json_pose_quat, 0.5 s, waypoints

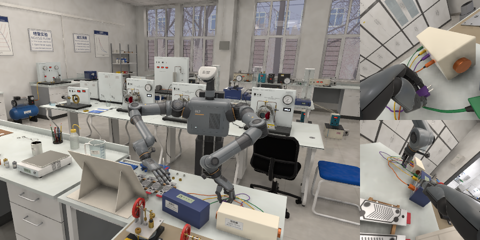R 555 -218 93, 10 15 -98, 56 81 18, 28, tips 58 103 74, 33 143 96, 6 153 101, -22 144 97. L 580 156 44, 4 -1 -100, -14 -99 0, 18, tips 16 -29 123, 25 -63 125, 6 -64 124, -13 -40 64. Base. Camera 1738 170 780, -94 -21 -26, -22 97 2
{"right": {"position": [0.555, -0.218, 0.093], "rotation": [0.023, 0.296, 0.951, 0.086], "gripper": 0.028, "thumb": [0.058, 0.103, 0.074], "index": [0.033, 0.143, 0.096], "middle": [0.006, 0.153, 0.101], "ring": [-0.022, 0.144, 0.097]}, "left": {"position": [0.580, 0.156, 0.044], "rotation": [0.004, 0.997, -0.069, 0.022], "gripper": 0.018, "thumb": [0.016, -0.029, 0.123], "index": [0.025, -0.063, 0.125], "middle": [0.006, -0.064, 0.124], "ring": [-0.013, -0.040, 0.064]}, "base": [0.000, 0.000, 0.000]}

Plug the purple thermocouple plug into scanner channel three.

{"right": {"position": [0.558, -0.210, 0.093], "rotation": [0.025, 0.296, 0.951, 0.087]}, "left": {"position": [0.573, 0.130, 0.119], "rotation": [0.005, 0.995, -0.101, 0.024], "gripper": 0.004, "thumb": [0.023, -0.071, 0.102], "index": [0.023, -0.040, 0.115], "middle": [0.006, -0.044, 0.115], "ring": [-0.013, -0.041, 0.059]}}
